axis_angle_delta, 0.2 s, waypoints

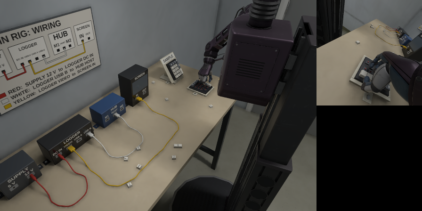R 214 -412 34, -23 6 -97, 30 95 -1, 16, tips 14 20 90, 14 60 92, 6 36 62, -8 33 56, -18 33 50. Base. Camera 74 677 730, 29 -72 -63, -92 -38 0

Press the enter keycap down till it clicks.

position: -0.3 -0.8 0.5; rotation: -0.92 0.39 -0.01 3.3; gripper: 1.6; thumb: 0.0 0.0 0.0; index: 0.0 0.0 0.0; middle: 0.0 0.0 0.0; ring: 0.0 0.0 -0.1; little: 0.0 0.0 -0.1
base: 0.0 0.0 0.0
